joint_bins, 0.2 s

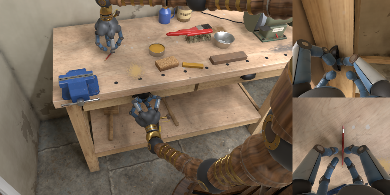R joints 25 71 -79 50 64 -84 -119, 889 -268 198, 4 -6 -100, -80 60 -7, 34, tips 0 -27 178, 26 0 179, 0 27 179, -26 0 179. L joints -62 11 42 46 -33 51 59, 637 -185 24, 70 -68 21, -33 -57 -75, 5, tips 0 -10 164, 34 0 132, 0 -34 132, -34 0 132. Torso joints 416. Camera 208 533 969, 32 -58 -75, -86 -51 2

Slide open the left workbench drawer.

128 128 128 128 128 128 128 44 128 128 128 128 128 128 128 128 128 128 128 128 124 125 127 135 132 123 129 4 128 126 126 128 128 128 128 128 128 128 128 128 128
